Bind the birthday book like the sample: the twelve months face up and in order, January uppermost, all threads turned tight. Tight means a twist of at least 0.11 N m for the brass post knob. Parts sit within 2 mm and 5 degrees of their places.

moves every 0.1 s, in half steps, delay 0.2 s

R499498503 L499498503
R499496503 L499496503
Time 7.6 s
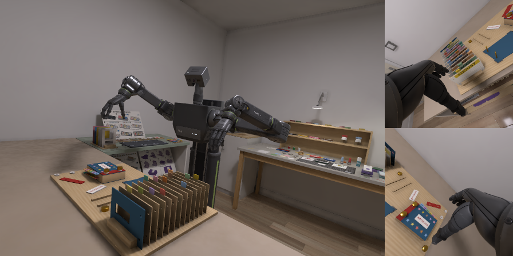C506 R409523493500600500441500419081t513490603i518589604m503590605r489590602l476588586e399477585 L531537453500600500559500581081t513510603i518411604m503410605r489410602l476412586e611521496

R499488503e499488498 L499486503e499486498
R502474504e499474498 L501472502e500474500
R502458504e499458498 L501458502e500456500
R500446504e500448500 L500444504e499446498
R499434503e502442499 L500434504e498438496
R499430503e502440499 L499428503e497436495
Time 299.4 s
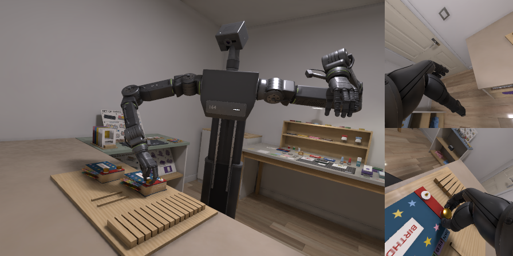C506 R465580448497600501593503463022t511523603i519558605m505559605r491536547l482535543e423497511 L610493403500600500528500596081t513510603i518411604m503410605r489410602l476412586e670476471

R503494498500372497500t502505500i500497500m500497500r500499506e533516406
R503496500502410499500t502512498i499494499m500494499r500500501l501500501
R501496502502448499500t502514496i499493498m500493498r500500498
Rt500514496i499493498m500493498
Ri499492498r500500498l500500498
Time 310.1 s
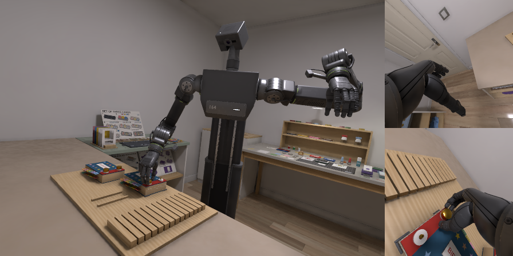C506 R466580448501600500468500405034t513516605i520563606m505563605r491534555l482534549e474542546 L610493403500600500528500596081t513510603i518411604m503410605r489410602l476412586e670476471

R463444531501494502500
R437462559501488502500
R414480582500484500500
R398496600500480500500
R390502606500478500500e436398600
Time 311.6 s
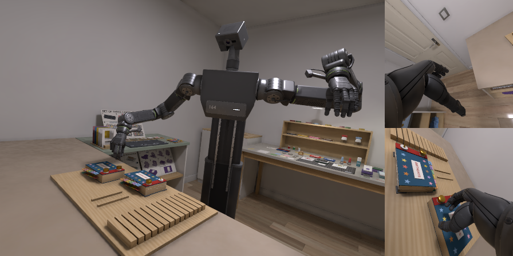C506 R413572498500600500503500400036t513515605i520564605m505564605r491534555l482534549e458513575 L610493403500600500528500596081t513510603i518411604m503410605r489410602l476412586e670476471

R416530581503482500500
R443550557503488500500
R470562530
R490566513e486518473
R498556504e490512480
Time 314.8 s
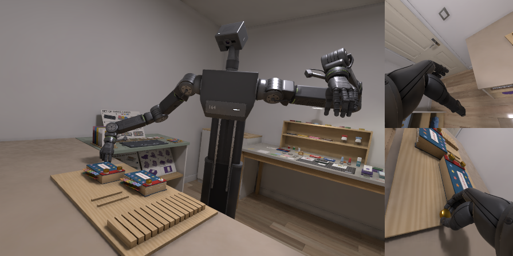C506 R395589516500600501517501401018t513525604i519556605m505555605r492533552l482533547e451517565 L609493403500600500528500596081t513510603i518411604m503410605r489410602l476412586e670476471

R508420497500496500500t500510497i500496499m500495498r500500498l500501498
R519424488500488500500t500512497i499495499m500494498r500501498
R542438473500470500500t500513496i499494499m500493497e496468521
R575460450499448498500t500514496m500492497r500501499l500501499e491478507
R603480430499428498500t501516495i499492498m500491496r500501499e484484495
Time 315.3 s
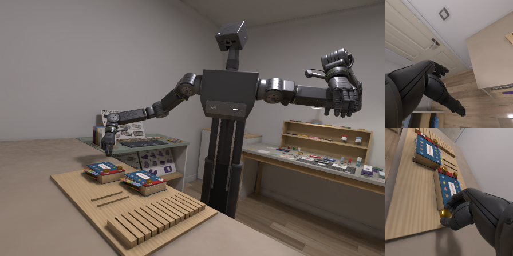C506 R398574514499600501523501403018t513525604i519556605m505555605r492534549l482534544e451510571 L609493403500600500528500596081t513510603i518411604m503410605r489410602l476412586e670476471

R621494418499416498500l500501499e474492482
R627498412500410500500e455478472
R631500411499408498500e438470457
R631498411500408497500i499492498m500491497r500501499e426464441
R634498411500408497500e412454416
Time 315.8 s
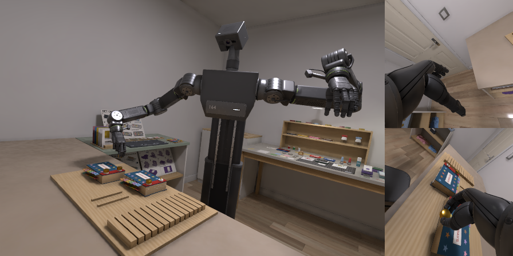C506 R421572498498600501571502430018t513525604i520556605m505555605r492535548l482535543e444506568 L610493403500600500528500596081t513510603i518411604m503410605r489410602l476412586e670476471

R634498411499408498500e411460392
R633498414499408498500e426482378
R630498417499410498500e454522372
R627496416499410498500e479556365
R625496416499412498500e493562354
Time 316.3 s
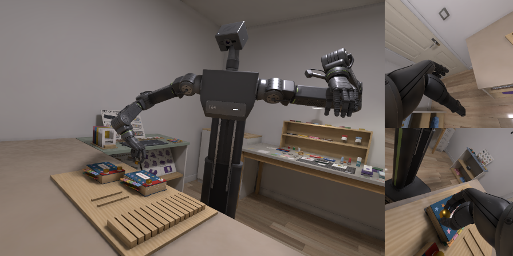C506 R448572479499600501599501488018t513525604i520556605m505555605r492536547l482535543e429501547 L609493403500600500528500596081t513510603i518411604m503410605r489410602l476412586e670476471

R622496416499414498500e494540335
R611498424499422498500e494510332
R586506438498436501500t501515496e500494353
R559512459498454501500e505492389
R533518477498474501500e506494432
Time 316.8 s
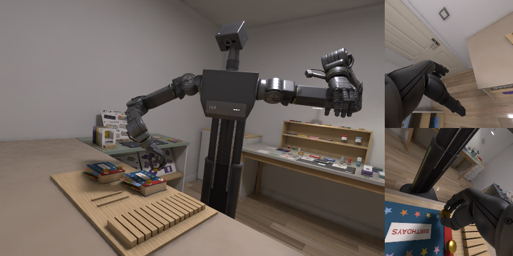C506 R472572463499600500590500544018t513525604i520556605m505555605r492536547l482535543e427509516 L610493403500600500528500596081t513510603i518411604m503410605r489410602l476412586e670476471

R514518492t501514496i499494499m500493498e503496465
Rt500512497i500495499m500494498
Rt500508498i500497499m500496499
Rt500504499i500499499m500497499
Rt500503499m500498499r500500502l501499501
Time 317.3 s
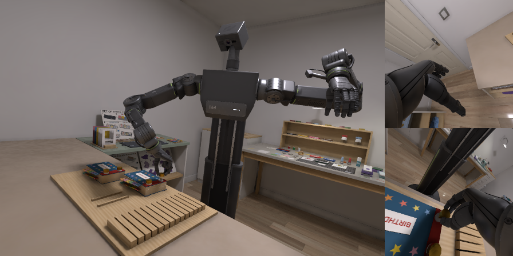C506 R476575460499600500584501554019t513524605i520556605m505555605r492536547l482535543e428508507 L610493403500600500528500596081t513510603i518411604m503410605r489410602l476412586e670476471

Rl501499502
Rt500506499i499497500m500496499r500499502
R500502503t501511497i499495499m500494498
R500504503t501512497r500500499l500501499
R498506501i499495499m500493498e499494493
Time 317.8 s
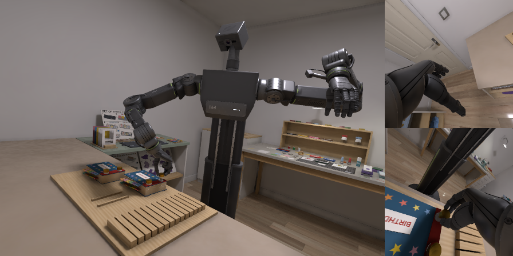C506 R476575460499600500584501554019t513524605i520556605m505555605r492535549l482534545e428508507 L610493403500600500528500596081t513510603i518411604m503410605r489410602l476412586e670476471

R498506501t501510498m500494498e497490490
R498508501r499501499l500500499e497490490
R498508501t500508498i500496499m500495498e498492491
R498508501t500506498i500497499m500496498e498494491
R498508501t500505499i500498500m500497499r500500501l500500501e500494490
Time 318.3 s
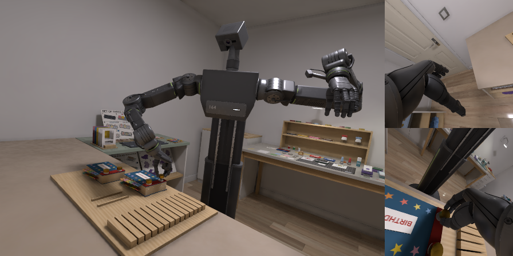C506 R476577460499600500584501554019t513524605i519556605m505554606r491536548l482535543e428507506 L610493403500600500528500596081t513510603i518411604m503410605r489410602l476412586e670476471

R500508503t500505499r500499502e499496493
Rt500507498i500498499l500499502
Rt500506499
Rt500505499
Rt500507499
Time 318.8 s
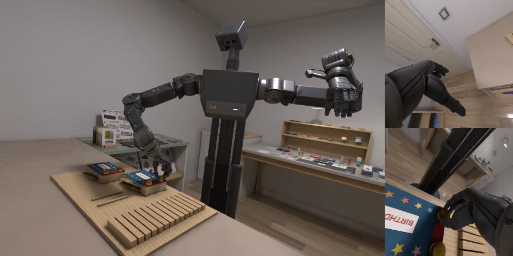C506 R476578460499600500584501554019t513523605i520556605m505555605r491535550l481534545e427506505 L610493403500600500528500596081t513510603i518411604m503410605r489410602l476412586e670476471

Rt501509497i499497499m500495498
R500500503500502500500r500501499l501501499
R498500504500512497500t500509498e494490505
R495498504500532497500t501510498i499496500r500501498
R496498505500566497500t501511497m500495498l500500499
R496500505500600500500t502512497i499495499m500494498
R496500505500628500500t502512497m500493498r500500499
R496500505498642501500
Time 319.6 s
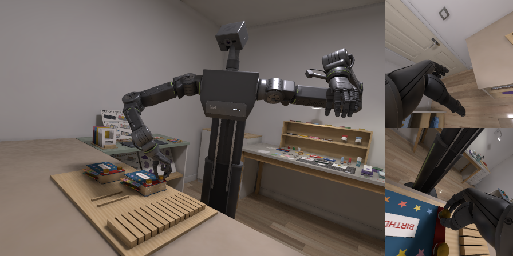C506 R476578460500600500594500534019t512524604i519555605m505555605r491536548l482535544e425503511 L610493403500600500528500596081t513510603i518411604m503410605r489410602l476412586e670476471

R496500505497638500500
R499500506496628498500t503509498
R502500506498620497500t503507498i500495499m500493497e502494564
R504500505498616497500t502506499e515524572
R504500505498616497500t501505499m500494498
